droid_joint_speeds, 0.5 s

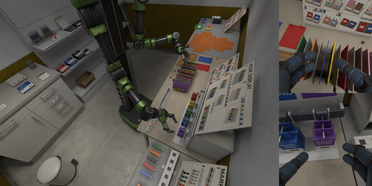R joints 14 16 64 58 -71 31, 679 -237 152, 70 12 -71, 19 -98 2, 63, tips 0 -40 145, 12 40 147, -12 40 147. L joints 46 -17 112 53 -84 48, 430 399 215, 61 22 -77, 34 -94 0, 36, tips 0 27 145, 12 -26 147, -12 -26 147. Torso joints 839. Base. Camera 825 -608 996, -49 41 -77, 74 66 -12

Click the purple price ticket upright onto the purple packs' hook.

[0.04, -0.10, 0.17, -0.02, -0.07, 0.05, 0.50, 0.000, 0.000, 0.000, 0.000, 0.000, 0.000, 0.000, 0.000, 0.000, 0.00, 0.00, 0.00, 0.00, 0.00, 0.00, 0.71, 0.000, 0.000, 0.000, 0.000, 0.000, 0.000, 0.000, 0.000, 0.000, 0.000, 0.000, 0.000, 0.000]
